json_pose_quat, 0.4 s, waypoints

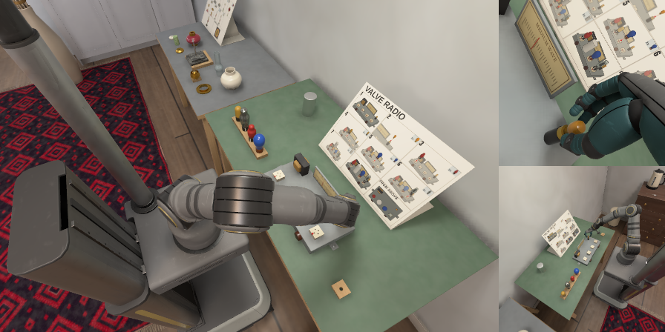R 483 -135 94, -1 -1 -100, 91 41 -1, 21, tips 12 23 105, 20 56 105, 5 56 105. Base. Camera 107 -347 835, 22 55 -81, 90 -43 -5
{"arm": {"position": [0.483, -0.135, 0.094], "rotation": [0.003, -0.541, -0.841, 0.006], "gripper": 0.021, "thumb": [0.012, 0.023, 0.105], "index": [0.020, 0.056, 0.105], "middle": [0.005, 0.056, 0.105]}, "base": [0.000, 0.000, 0.000]}

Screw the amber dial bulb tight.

{"arm": {"position": [0.485, -0.137, 0.096], "rotation": [0.002, -0.114, -0.993, -0.001], "middle": [0.004, 0.056, 0.105]}}
